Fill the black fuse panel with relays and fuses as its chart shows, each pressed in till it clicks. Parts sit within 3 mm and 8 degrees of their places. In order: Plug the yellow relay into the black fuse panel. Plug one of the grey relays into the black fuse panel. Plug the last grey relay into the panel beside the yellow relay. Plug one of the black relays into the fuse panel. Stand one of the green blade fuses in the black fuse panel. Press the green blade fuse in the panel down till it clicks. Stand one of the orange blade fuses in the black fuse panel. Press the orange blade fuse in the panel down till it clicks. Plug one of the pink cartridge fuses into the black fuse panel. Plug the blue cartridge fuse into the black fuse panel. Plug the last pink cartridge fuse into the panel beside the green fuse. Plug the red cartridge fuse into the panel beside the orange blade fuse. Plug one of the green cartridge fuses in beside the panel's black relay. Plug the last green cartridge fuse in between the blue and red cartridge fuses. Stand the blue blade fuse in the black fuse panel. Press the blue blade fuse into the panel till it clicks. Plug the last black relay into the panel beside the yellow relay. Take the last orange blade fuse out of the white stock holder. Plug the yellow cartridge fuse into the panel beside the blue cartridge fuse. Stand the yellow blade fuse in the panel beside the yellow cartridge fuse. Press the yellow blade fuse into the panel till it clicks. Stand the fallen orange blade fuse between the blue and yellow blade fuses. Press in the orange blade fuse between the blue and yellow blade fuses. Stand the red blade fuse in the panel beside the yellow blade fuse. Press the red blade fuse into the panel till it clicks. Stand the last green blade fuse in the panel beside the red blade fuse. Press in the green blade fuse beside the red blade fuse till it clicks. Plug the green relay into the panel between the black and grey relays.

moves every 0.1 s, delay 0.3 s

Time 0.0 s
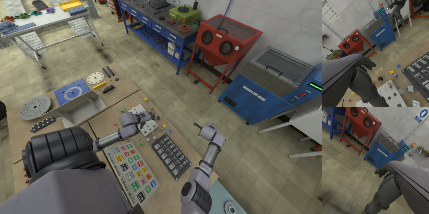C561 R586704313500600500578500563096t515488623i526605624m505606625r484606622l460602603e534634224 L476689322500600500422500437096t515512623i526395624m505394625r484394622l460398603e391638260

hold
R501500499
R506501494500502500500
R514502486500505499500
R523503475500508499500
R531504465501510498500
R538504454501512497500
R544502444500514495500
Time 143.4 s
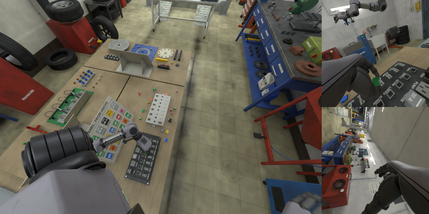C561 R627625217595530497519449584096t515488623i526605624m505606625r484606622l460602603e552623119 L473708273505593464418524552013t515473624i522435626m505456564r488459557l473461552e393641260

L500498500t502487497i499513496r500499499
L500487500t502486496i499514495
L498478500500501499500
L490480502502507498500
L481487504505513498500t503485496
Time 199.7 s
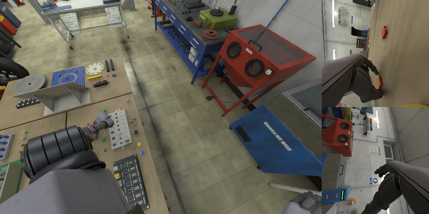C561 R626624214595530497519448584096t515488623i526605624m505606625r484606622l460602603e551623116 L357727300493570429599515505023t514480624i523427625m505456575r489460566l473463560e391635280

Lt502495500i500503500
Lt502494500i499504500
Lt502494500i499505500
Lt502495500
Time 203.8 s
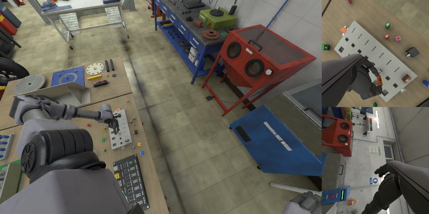C561 R626624214595530497519448584096t515488623i526605624m505606625r484606622l460602603e551623116 L412710309508563423514423438014t514473625i522434626m505455566r488458559l473461553e371595300

L524496501503510484500r500500501
L524496501503510484500m500501501
L524495501504510484500l500500501
L525495500504511484500
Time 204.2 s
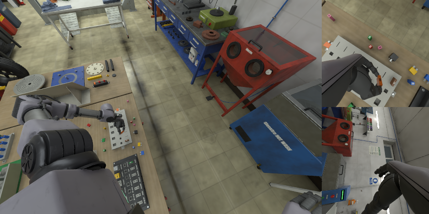C561 R626624214595530497519448584096t515488623i526605624m505606625r484606622l460602603e551623116 L421709310510563423490424436014t513473624i522434626m505455566r488458558l473461553e371595300

L525494500505511484500
L525494500505510484500
L524493499505510484500
L525493499506510484500
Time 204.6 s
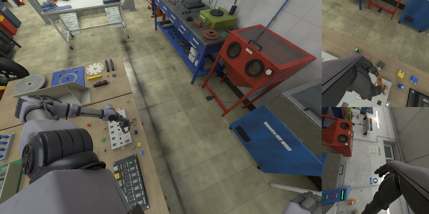C561 R626624214595530497519448584096t515488623i526605624m505606625r484606622l460602603e551623116 L433707311513565425460434436013t513473625i522434626m505456567r488458559l473461554e372597300

L525493498506510484500
L525492498506510484500
L525491498507510484500
L524491498507509485500t501493498i499507497
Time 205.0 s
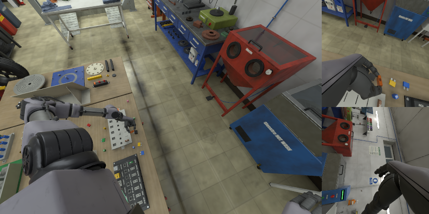C561 R626624214595530497519448584096t515488623i526605624m505606625r484606622l460602603e551623116 L444704311517567428437452439013t513473625i522434626m505456567r488458559l473461554e373600300

L522492497507508486500t501494499i500506498m500500499r500500499l500500499
L520493497506507487500
L514495498505506490500
L507497500m500500501r500500501l500500501
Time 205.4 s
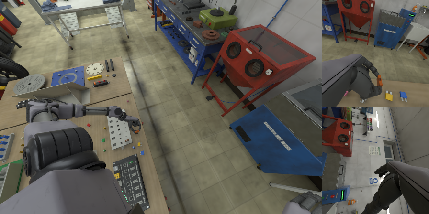C561 R626624214595530497519448584096t515488623i526605624m505606625r484606622l460602603e551623116 L454701310523570432420474446013t513473625i522434626m505456567r488458559l473461554e375603300

hold
hold
hold
B498498500
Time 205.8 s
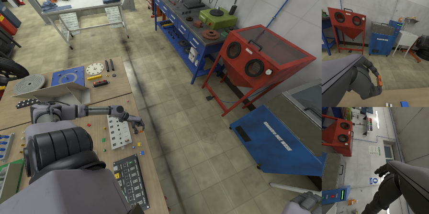C561 R626624214595530497519448584096t515488623i526605624m505606625r484606622l460602603e551623116 L461699309527571435413489452013t513473625i522434626m505456566r488458558l473461553e376606299

B491492500
B481484500
B470475499
B461468499
B455463498
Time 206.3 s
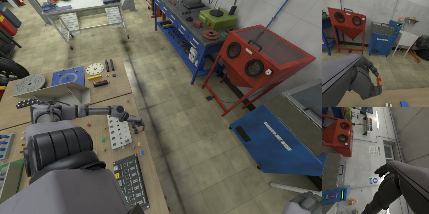C561 R628623214595530497519448584096t515488623i526605624m505606625r484606622l460602603e553622115 L463698309527571435413489452013t513473625i522434626m505456567r488458559l473461554e378606298

B451460498
B450459498
B451459499
B455462499
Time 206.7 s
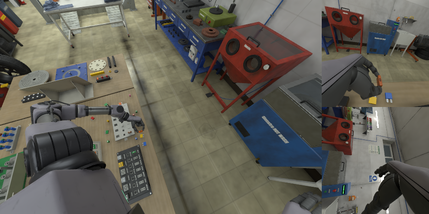C561 R629627216595530497519448584096t515488623i526605624m505606625r484606622l460602603e553626114 L463702311527571435413489451013t513473625i522434626m505456567r488458559l473461554e377610297

B461468499
B467474499
B476481499
L500500501 B487489499
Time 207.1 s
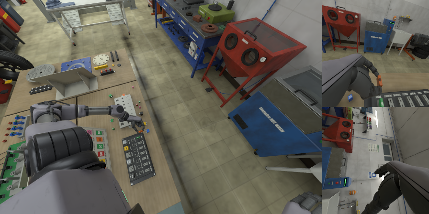C561 R625622211595530496520449583096t515488623i526605624m505606625r484606622l460602603e549621114 L461697308526571435413489453013t513473625i522434626m505456567r488458559l473461554e376605299

hold
hold
hold
hold
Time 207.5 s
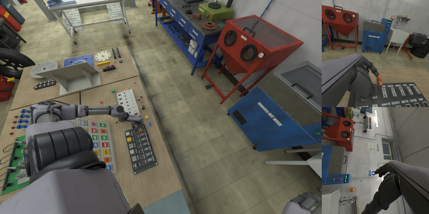C561 R630622217595530498518449584096t515488623i526605624m505606625r484606622l460602603e555620118 L464697311527571435414489451013t513473625i522434626m505456567r488458559l473461554e379604301

hold
hold
L498509499
L497518498499499500500t502490498i499509498m500500499l500500499
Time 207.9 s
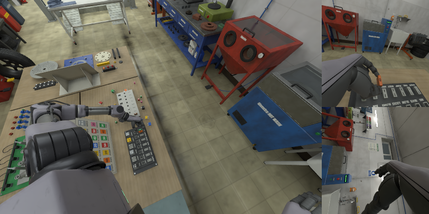C561 R630622217595530498518448584096t515488623i526605624m505606625r484606622l460602603e555621119 L464697312527571435414489451013t513473625i522434626m505456567r488458559l473461554e379604301

L498521497t502487497i499512497m500499498r500500498l500500498
L499520498m500500497r500499497l500499498
L499517500t503487496i499512496m500499498l500499498
L499514500m500499498
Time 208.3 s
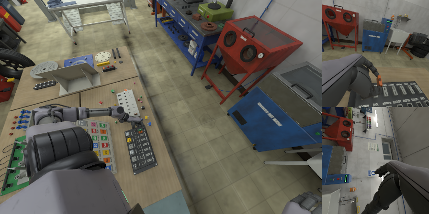C561 R630622217595530498518448584096t515488623i526605624m505606625r484606622l460602603e555621119 L463699312527571435414489451013t513473625i522434626m505456567r488458559l473461554e380609297

L500510500
L500508500
hold
hold
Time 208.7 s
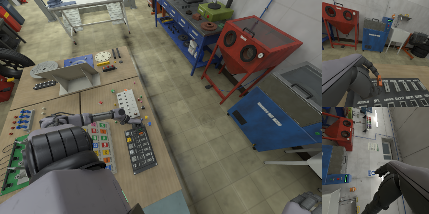C561 R630622217595530498518449584096t515488623i526605624m505606625r484606622l460602603e555621119 L463707311528570435414488450013t513472624i522435626m505455564r488457557l472460551e383617291

hold
hold
hold
hold
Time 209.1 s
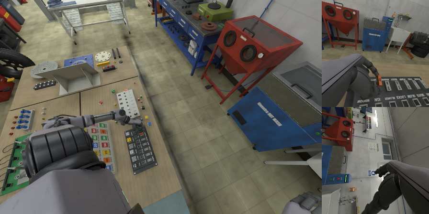C561 R630622217595530498518448584096t515488623i526605624m505606625r484606622l460602603e555621119 L463709311528570435414488450013t513472624i522434625m505455563r488457557l472460551e384619290

hold
hold
hold
L500500501
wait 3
L500501501500499501500
L500502501499498501500
L500504500
L500506500
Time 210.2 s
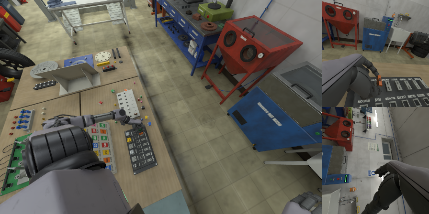C561 R630622217595530498518449584096t515488623i526605624m505606625r484606622l460602603e555621119 L463709311528571435414488450013t513472624i522434625m505455563r488457557l472460551e384619290

L500507499
L500506498
L500504498
L500503499
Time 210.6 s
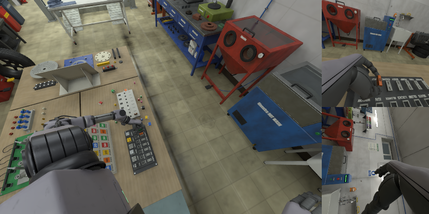C561 R630622217595530498518449584096t515488623i526605624m505606625r484606622l460602603e555621119 L463711311528570435415487449013t513472624i522434625m505455563r488457557l472460551e385621289

Lt503485496i499515495r500500499
Lt503482495i498518494
Lt503479494i498520493
Lt504477493i498522492
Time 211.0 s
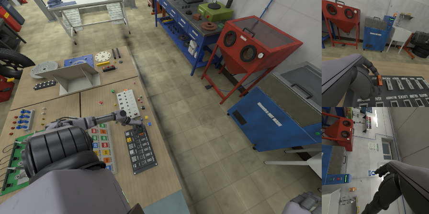C561 R630622217595530498518448584096t515488623i526605624m505606625r484606622l460602603e555621119 L463713311528570435415487449013t513472624i522435625m505455563r488457557l472460551e386623288

Lt505472490i498526489
L500503499t505471490i498527489
L499504498
L499504498
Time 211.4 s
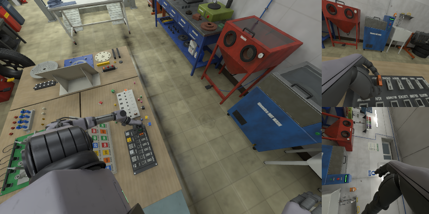C561 R630622217595530498518448584096t515488623i526605624m505606625r484606622l460602603e555621119 L463713311528570435415487449012t513472624i522435625m505455563r488457556l472460551e386623288

L499504498
L500505498
Lt504478493i498521492
Lt501492498i499507498
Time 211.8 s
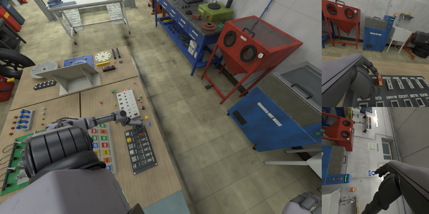C561 R630622217595530498518448584096t515488623i526605624m505606625r484606622l460602603e555621119 L463713311529570435415487449012t512472624i522435625m505455563r488457556l472460551e386623288

L499503499t499500500i500499500
L500502499t499500500
L500500499t500501500
L500499500i500499500
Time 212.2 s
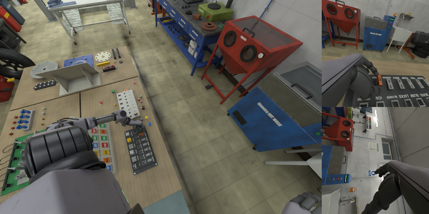C561 R630622217595530498518448584096t515488623i526605624m505606625r484606622l460602603e555621119 L463714311529570435415487449013t513472624i522435625m505455563r488457556l472460551e386624287

L500498500501500501500t500503500i500498500
L500493500507500503500t501506500i500495500m500501503r500501503l500501502
L500487499513500506500t502505500m500502507r500501505l500502505
L501483497516500507500t502502500i500498500m500502508r500501505l501502506
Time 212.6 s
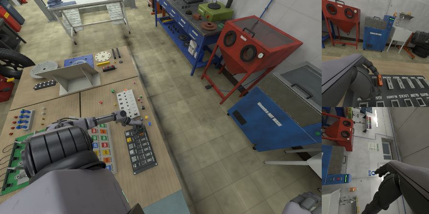C561 R630622217595530498518448584096t515488623i526605624m505606625r484606622l460602603e555621119 L463714311528570435415487449016t512474624i522433626m505455563r488457556l472460551e386623288

L504483497517500506500m500500506r500501506
L507489499516500506500t501499500i500501500m500500504r500501505l500500503
L509495500517500507500r500501504l500500502
L511498501517500507500m500500502
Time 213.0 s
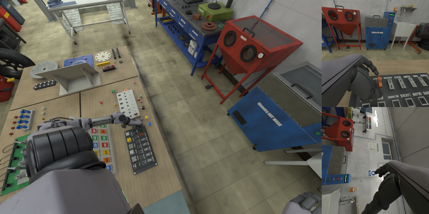C561 R630622217595530498518448584096t515488623i526605624m505606625r484606622l460602603e556620119 L463710311523579444416488448022t514479624i523428626m505457568r488458559l473462555e380618286

L511499501517500507500
L510499502517500507500
L509500501517499507500
L507501499517499507500
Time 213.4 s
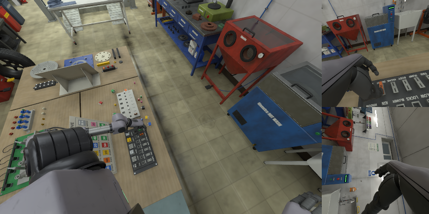C561 R630622217595530498518449584096t515488623i526605624m505606625r484606622l460602603e555620119 L466707312514594467416493446021t515478624i523429626m505457574r489460566l473462559e380622273

L504502498517500507500
L501504497511500505500
L499505499
L499504500
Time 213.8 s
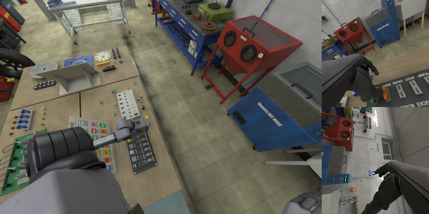C561 R630622217595530498518448584096t515488623i526605624m505606625r484606622l460602603e555621119 L469707313504599491417498444021t515478624i523429626m505457574r489460566l473462559e387631256

L499503500
L500503499
L499503499
hold
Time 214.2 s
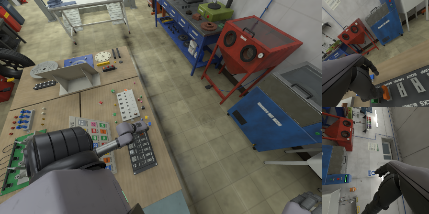C561 R630622217595530498518448584096t515488623i526605624m505606625r484606622l460602603e555621119 L469708313500600500417500444021t515478624i523429626m505457574r489460566l473462559e392634248

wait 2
L500504499
hold
L499506499
L499507499
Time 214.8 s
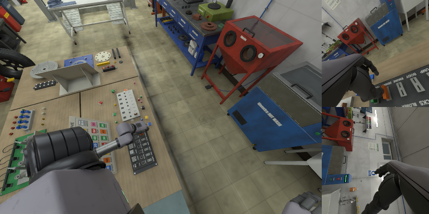C561 R630622217595530498518448584096t515488623i526605624m505606625r484606622l460602603e555621119 L469708313500600500417500444020t515478624i523429626m505457574r489460566l473462559e392634248

L498508498t501500501
L498508498
L498508498
L499507498
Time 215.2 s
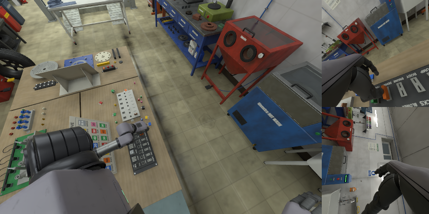C561 R630622217595530498518448584096t515488623i526605624m505606625r484606622l460602603e555621119 L469709313500600500417500444021t515478624i523429626m505457574r489460566l473462559e392634248

hold
hold
L498508498
hold
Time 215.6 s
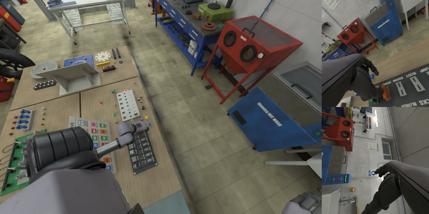C561 R630622217595530498518448584096t515488623i526605624m505606625r484606622l460602603e555621119 L469709313499600500417500444020t515477625i523429626m505457574r489460566l473462559e392634248

hold
Lt500502500
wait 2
L500503499
L500497500t500503501
L500487504500499499500
L499478511500497499500t500501500
L496481528498491498500t500499500
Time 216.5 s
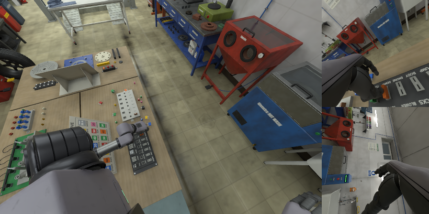C561 R630622217595530498518448584096t515488623i526605624m505606625r484606622l460602603e555621119 L469709313499600500417499444020t515478624i523429626m505457574r489460566l473462559e392634248

L493490544496486497500t500497500i500502500
L491498555495483497500t500494500i500505500
L490503557495482497500t500494500
L490507554495481497500t500493499i499506499m500500499
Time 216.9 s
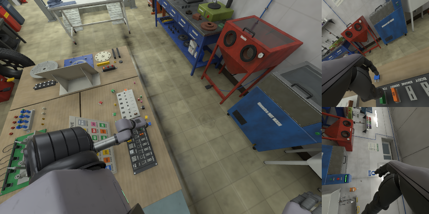C561 R630621217595530498518449584096t515488623i526605624m505606625r484606622l460602603e556620119 L468703320501600498422500437022t515479625i523429626m505457574r489460566l473462559e388631255

L489507552496481496500t500499500i500501500m500499500
L488507552497482496500t499500500m500500501
L487507551497482496500t500501500m500500501
L487507550497481496500
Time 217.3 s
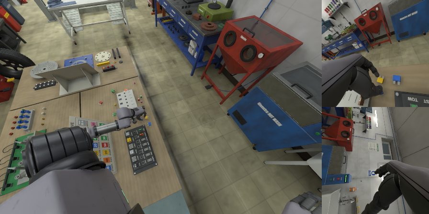C561 R630622217595530498518448584096t515488623i526605624m505606625r484606622l460602603e556620119 L464704344508599491442497419011t515472624i522435625m505457574r489460566l473462559e386628277

L487507550497481496500
L486506549497481496500
L486506547498481495500
L486505545498482495500
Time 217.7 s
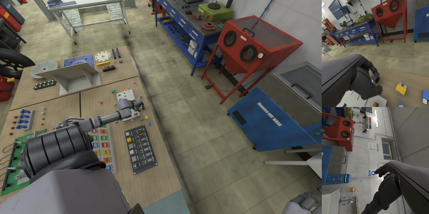C561 R630622217595530498518448584096t515488623i526605624m505606625r484606622l460602603e555620119 L459706362516598489462496408012t515473624i522434626m505456575r489460566l473462559e391627288

L487505541498483496500
L489503534499486497500
L492503524499489498500
L496502511
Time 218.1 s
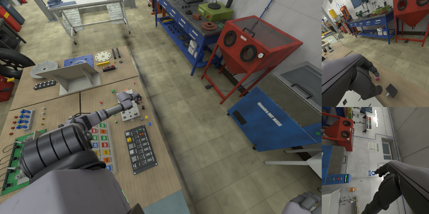C561 R630622217595530498518449584096t515488623i526605624m505606625r484606622l460602603e555621119 L454708382526596490487493401012t515473624i522434626m505456575r489460566l473462559e399629297

L500501503
hold
L500501500
hold
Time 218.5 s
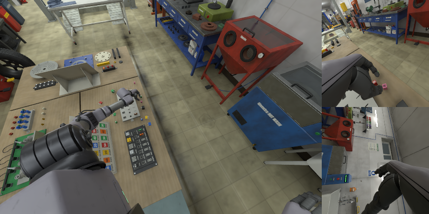C561 R630622217595530498518448584096t515488623i526605624m505606625r484606622l460602603e555621119 L450709393531595493502491400012t515473624i522434626m505456575r489460566l473462559e405630302

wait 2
L503503499500494500500t500498500i500502500m500500499
L505506498500489500500t500494499i499506499m500500498r500500499l500500499
L506512496500487499500t500499500i500502500m500500499r500500501l500500501
L505516497500487499500i500499500m500500501r500500501l500500501
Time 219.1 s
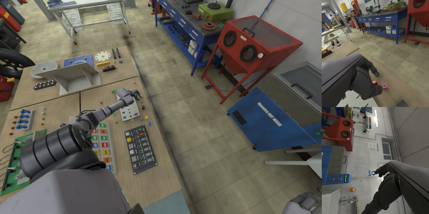C561 R630622217595530498518448584096t515488623i526605624m505606625r484606622l460602603e555621119 L450709393530595493502492400012t515473624i522434626m505456575r489460566l473462559e406631302

L503519498500492500500m500500501
L502520499
L500518500t500501500
L500513500
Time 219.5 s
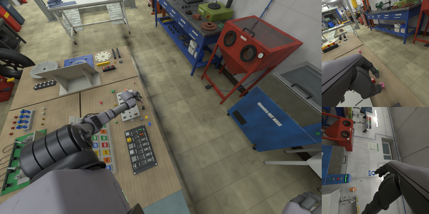C561 R630622217595530498518449584096t515488623i526605624m505606625r484606622l460602603e555621119 L452714392532595498519491402009t515470624i522437625m505456574r489460566l473462560e411636299

L500509500
L500505500
L500502500
L500501500
